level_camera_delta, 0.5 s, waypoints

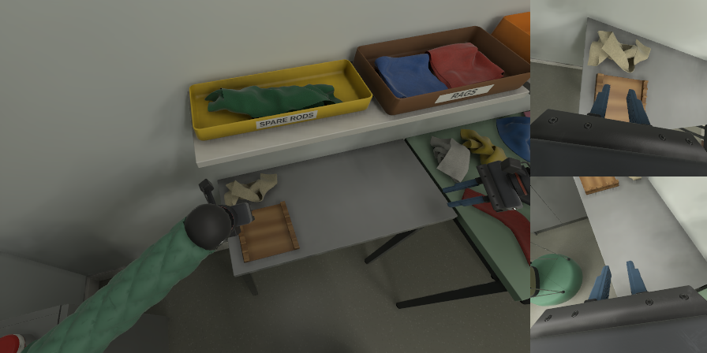R 475 599 298, -68 73 9, -4 -16 99, 29. L -84 627 276, 17 84 52, 95 -27 12, 31. Base. Camera 748, -2 85 52, 100 3 0

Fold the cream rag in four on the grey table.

R500500500500498500500 L455518516506502497494 B500500500
